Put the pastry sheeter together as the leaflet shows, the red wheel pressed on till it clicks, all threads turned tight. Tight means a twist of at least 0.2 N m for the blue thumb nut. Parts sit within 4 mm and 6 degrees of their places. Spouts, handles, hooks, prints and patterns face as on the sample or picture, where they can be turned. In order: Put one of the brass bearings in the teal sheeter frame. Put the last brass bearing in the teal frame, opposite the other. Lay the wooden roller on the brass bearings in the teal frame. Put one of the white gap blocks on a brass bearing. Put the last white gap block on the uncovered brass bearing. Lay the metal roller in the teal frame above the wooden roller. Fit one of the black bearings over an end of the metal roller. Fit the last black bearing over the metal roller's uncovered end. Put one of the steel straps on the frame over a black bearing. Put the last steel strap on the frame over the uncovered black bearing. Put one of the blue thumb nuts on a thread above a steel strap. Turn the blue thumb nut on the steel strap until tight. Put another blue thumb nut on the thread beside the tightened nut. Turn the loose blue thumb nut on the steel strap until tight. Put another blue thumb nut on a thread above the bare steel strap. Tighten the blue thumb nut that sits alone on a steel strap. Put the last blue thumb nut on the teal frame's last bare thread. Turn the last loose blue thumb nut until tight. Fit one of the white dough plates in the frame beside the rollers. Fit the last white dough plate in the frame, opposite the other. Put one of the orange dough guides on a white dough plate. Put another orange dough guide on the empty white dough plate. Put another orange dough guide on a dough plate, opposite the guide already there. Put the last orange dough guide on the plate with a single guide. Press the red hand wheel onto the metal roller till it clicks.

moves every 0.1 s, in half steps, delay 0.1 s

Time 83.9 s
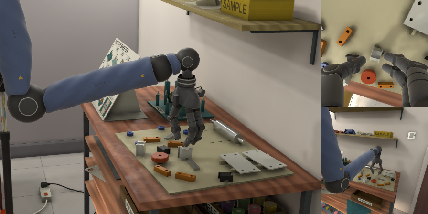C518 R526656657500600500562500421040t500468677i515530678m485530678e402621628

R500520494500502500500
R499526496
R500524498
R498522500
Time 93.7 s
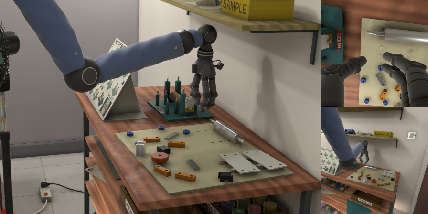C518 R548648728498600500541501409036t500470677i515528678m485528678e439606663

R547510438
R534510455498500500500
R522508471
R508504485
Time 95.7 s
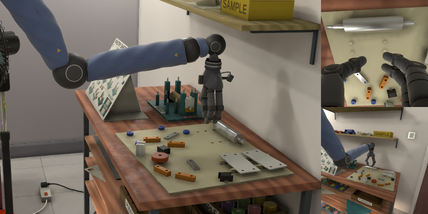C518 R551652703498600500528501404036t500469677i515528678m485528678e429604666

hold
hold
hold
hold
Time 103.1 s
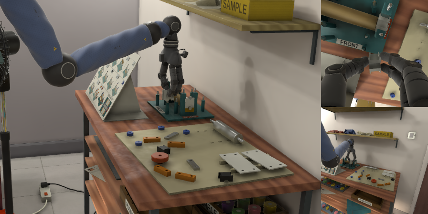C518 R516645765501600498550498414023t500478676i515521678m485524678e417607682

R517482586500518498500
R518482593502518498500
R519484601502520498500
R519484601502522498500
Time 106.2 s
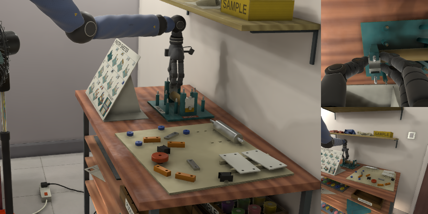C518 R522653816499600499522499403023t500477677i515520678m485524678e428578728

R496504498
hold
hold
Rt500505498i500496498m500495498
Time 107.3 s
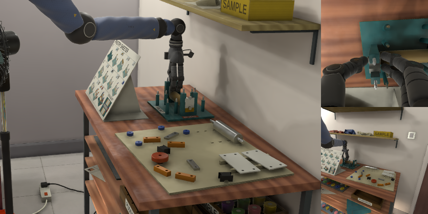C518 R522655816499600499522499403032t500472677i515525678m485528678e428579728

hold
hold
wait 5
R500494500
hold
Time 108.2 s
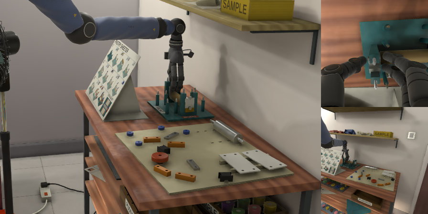C518 R522655816499600499522499403037t500470677i515529678m485529678e428579728

R498496498
hold
R496494498
R496482500
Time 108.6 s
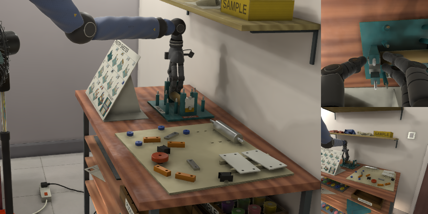C518 R522655816499600499522499403037t500470677i515529678m485529678e428579728

R498468500
R498454498
R498446498
R497452494500502500500
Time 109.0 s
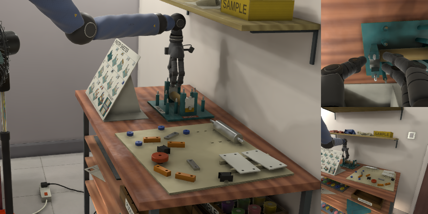C518 R522648816500600499522499403037t500470677i515529678m485529678e428579727

R497464490500504500500
R497480472500508500500
R497488451500512500500
R493496433500516500500
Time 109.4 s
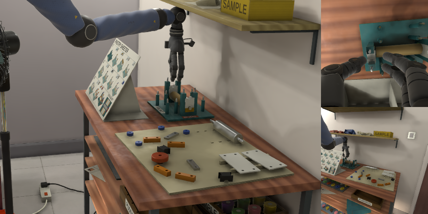C518 R522642812500600499518499402037t500470677i515529678m485529678e429581724

R490498422502520500500
R486508412500526502500
R480514403500530502500
R479516399500532500500
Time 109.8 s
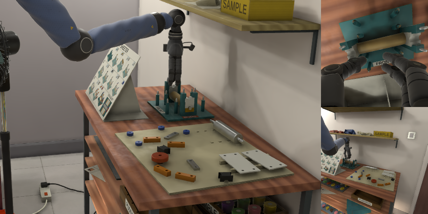C518 R520643795500600500502500400037t500470677i515529678m485529678e427591710

R477516395498534500500
R480510393498534502500
R488504390500534502500
R500498391502534502500e492526427
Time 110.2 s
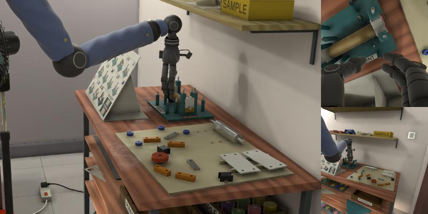C518 R516646772500600501477501403037t500470677i515529678m485529678e424601691

R512494395500534502500t500499500i500502500m500502500
R529496401500536502500
R549500407498536500500t500497500i500503500m500503500
R565506419496536500500
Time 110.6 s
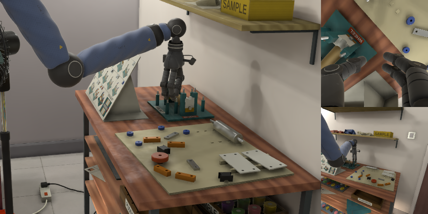C518 R521646750500600503453502412039t500469677i515530678m485530678e424606675

R576508430496534500500t500497500i500503500m500503500
R583508437496534500500t500496500i500504500m500504500
R583512439496532498500m500503500
R585512439498532498500
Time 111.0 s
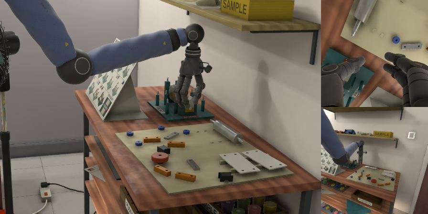C518 R538649735500600500432500427047t500465677i515534678m485534678e431602672

R583512439500532498500
R583512439500534498500
R581514439498534498500
R575514444498530498500
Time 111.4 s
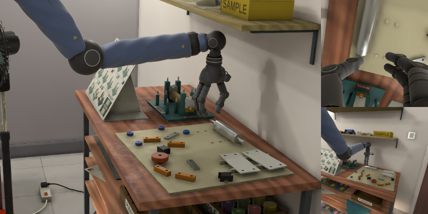C518 R556653722499600501416500446049t500463677i515535678m485535678e440595678

R564512451498526498500
R546510465498518498500
R529506477498512498500
R513498489
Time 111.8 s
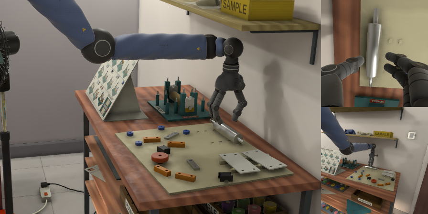C518 R569657713499600501408499461049t500463677i515535678m485535678e449586684

R503494494498502498500
hold
hold
R500508500
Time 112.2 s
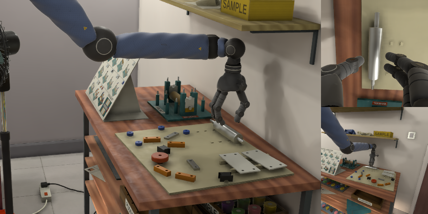C518 R570657712500600500407500462049t500463677i515535678m485535678e450584684

R504520502
R504524502
R500524500e502490516
R496522498
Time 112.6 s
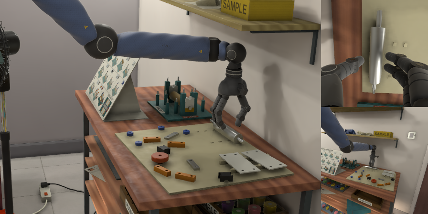C518 R572662712499600500407499462049t500463677i515535678m485535678e451583687

R496522498
R496522500
R496518500
R496510500
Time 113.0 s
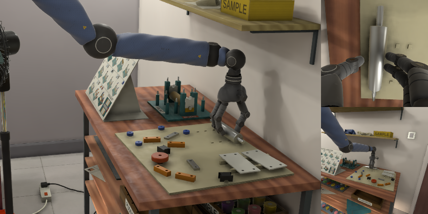C518 R571668712499600500407499462050t500463677i515535678m485535678e450583689

hold
hold
Rt500505500i500495500m500495500
Rt500506500i500494500m500494500
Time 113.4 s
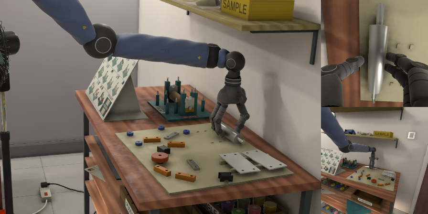C518 R571669713500600500407500462049t500463677i515535678m485535678e450583690

Rt500506500m500499500
Rt500506499i500500499
Rt500506499
Rt500505500
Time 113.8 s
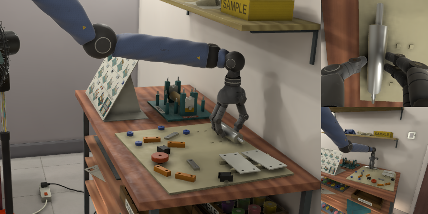C518 R571669713500600500407500462040t500471677i515533679m485534679e450583689

Rt500504500
Rt500499500m500498499
Rt500507498i500492499m500491498
Rt500516494i500485497m500485496
Rt500522491i500481495m500481495
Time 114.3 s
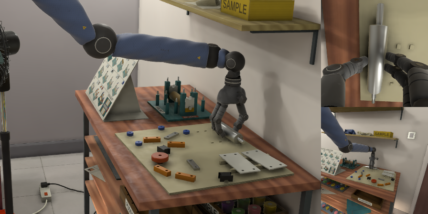C518 R571669713500600500407500462036t500475676i515533678m485533678e450583689

hold
Rt500522491i500481495m500481495
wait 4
R498490498
hold
hold
R498478498
R494468499500498498500
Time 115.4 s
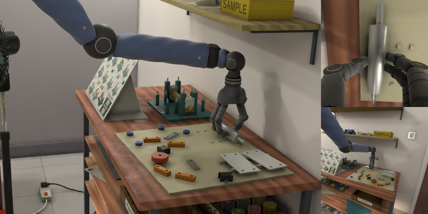C518 R571669712500600500407500462034t500476676i515532678m485532678e450583689

R478468500500488498500
R458472501500478500500
R447474504500468502500
R441476506500462502500
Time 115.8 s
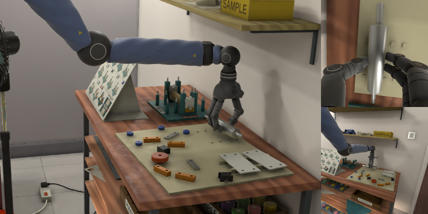C518 R566664713501600500412501452034t500476676i515532678m485532678e445588685

R437482507500460502500
R439484507500462500500
R441484508500462500500
R441486506500462502500
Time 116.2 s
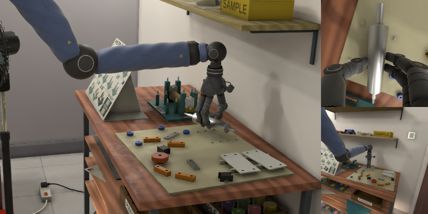C518 R554661715501600499430500429034t500476676i515532678m485532678e435598676

R443486508502460502500
R443488510502460502500
R444488512500462502500
R444488512500462502500
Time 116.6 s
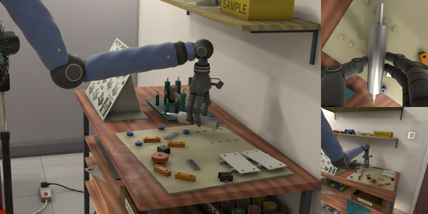C518 R542659717501600500453500412034t500476676i515532678m485532678e426605669

R446488512500462500500
R446488514500460500500
R448488516500460500500
R452488517500462500500
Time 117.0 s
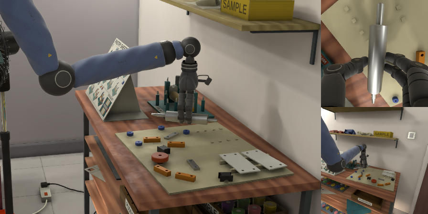C518 R531658720501600500481500402034t500476676i515532678m485532678e418610664

R452488519500462502500
R451486523502462502500
R451484523502462500500
R455484523500462498500
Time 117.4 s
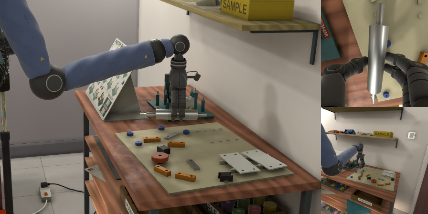C518 R521657724501600500509500400034t500476676i515532678m485532678e411613663

R457482525500462500500e470510513
R459482528500462500500e472510517
R460480530500460500500e478506516
R464480530500462500500e484504516
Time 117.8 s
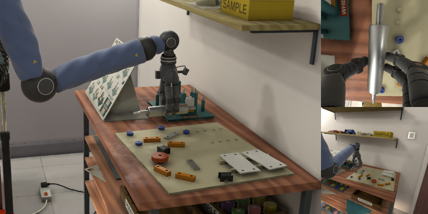C518 R512655730502600500537500407034t500476676i515532678m485532678e404616663

R468478533502462500500e488502521
R472478535502462500500e489502525
R477476540500462500500
R481476542500462500500
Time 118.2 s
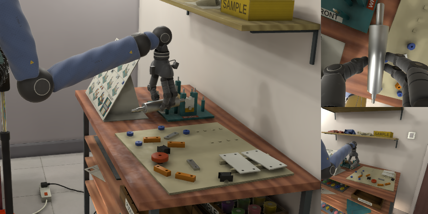C518 R506651737502600501562500422034t500476676i515532678m485532678e400617666

R489476547500462500500
R495476550500462500500
R502476557500462498500
R505478561500462498500
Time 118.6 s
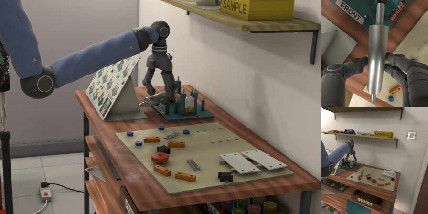C518 R505648748501600501582500443034t500476676i515532678m485532678e401616673

R512478570498462500500
R520480573498462500500
R528480574498462498500
R530480574498462498500
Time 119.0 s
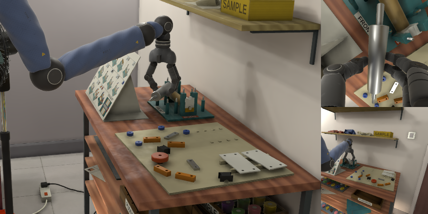C518 R509645763501600500595499469034t500476676i515532678m485532678e406612683

R532480572498462500500
R536480570500462500500
R539480567500462500500
R540480561500462500500
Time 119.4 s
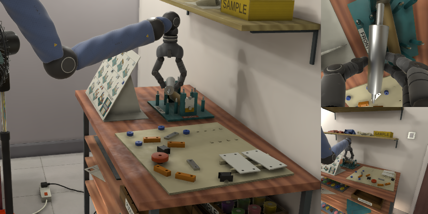C518 R516643779501600499600499497034t500476676i515532678m485532678e415604696

R537482550500464500500
R535484544502466500500
R531488534504470500500
R523494525504474500500
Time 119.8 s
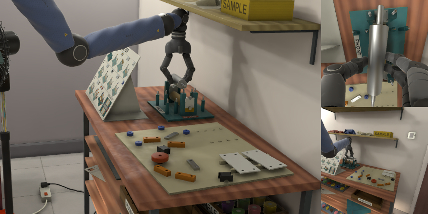C518 R525641790500600499597500523034t500476676i515532678m485532678e424595706

R513494513504484500500
hold
R496492498
hold
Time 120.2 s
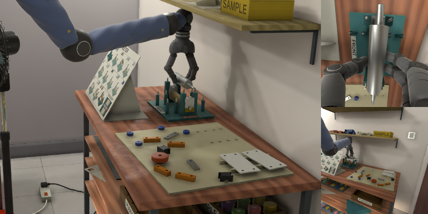C518 R527641793499600501594500533034t500476676i515532678m485532678e426592710

hold
hold
R498494500
R498496500
hold
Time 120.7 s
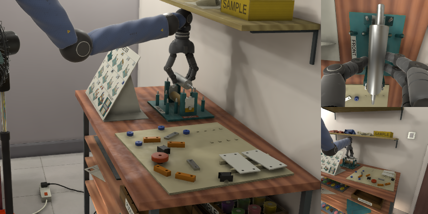C518 R527642793500600501595500533034t500476676i515532678m485532678e426592710

hold
hold
R496502498502498500500
R496514498504496500500
R496520498
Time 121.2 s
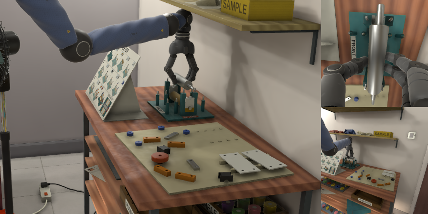C518 R527643793499600501594500533034t500476676i515532678m485532678e426592710

R498516498
R498510498
R498506498
R496506500
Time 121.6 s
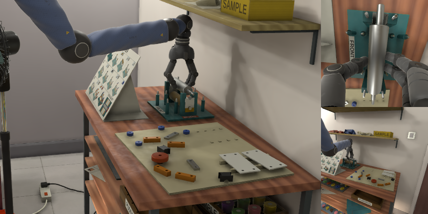C518 R527648792499600502594500534034t500476676i515532678m485532678e425593709

R496506500
R496506500
R498506498
R498506500
